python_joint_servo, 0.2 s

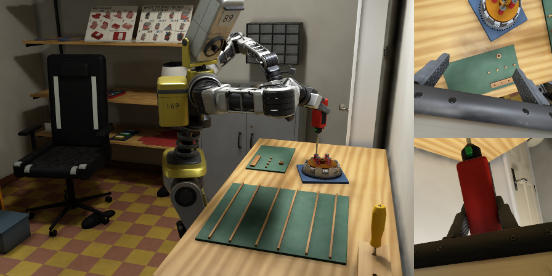R joints 102 56 -100 130 -136 45 64, 487 -92 256, 73 47 -49, -54 84 0, 42. L joints 125 43 -113 125 -80 54 -153, 393 74 223, 27 -35 -90, -79 -61 0, 110. Torso joints 467. Base. Camera -71 -1602 640, 8 95 -30, 100 -9 -1
right.servo_j([1.785, 0.980, -1.741, 2.261, -2.377, 0.791, 1.117])
right.gripper.move(0.042)
left.servo_j([2.176, 0.759, -1.978, 2.183, -1.398, 0.946, -2.672])
left.gripper.move(0.110)
torso.move(0.467)
base.move(0.000, 0.000, 0.000)

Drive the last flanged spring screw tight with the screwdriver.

right.servo_j([1.818, 0.998, -1.731, 2.264, -2.315, 0.794, 1.078])
right.gripper.move(0.025)
left.servo_j([2.177, 0.759, -1.978, 2.185, -1.400, 0.946, -2.669])
